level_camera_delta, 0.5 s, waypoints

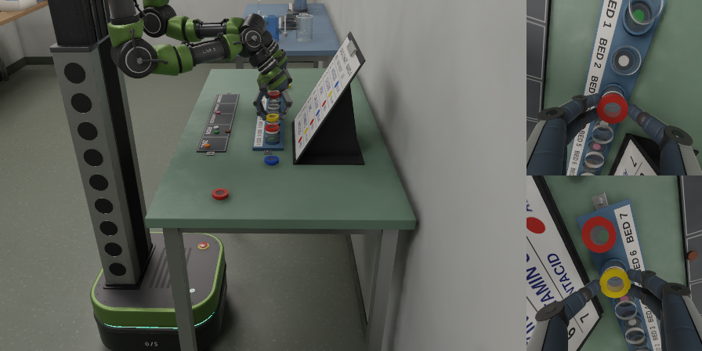R 19 581 1412, 0 100 0, -97 0 25, 33, tips 0 -25 145, 12 25 146, -12 25 146. L 28 578 1612, 0 100 0, 99 0 16, 34, tips 0 25 145, 12 -26 146, -12 -27 147. Base. Camera 655, -1 49 87, 100 2 0

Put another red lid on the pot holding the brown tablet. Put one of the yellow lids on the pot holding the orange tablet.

R500508500500500500485t500509498i500494499m500493498 L501510500500500500485t500493498i500505499m500507499 B500500500
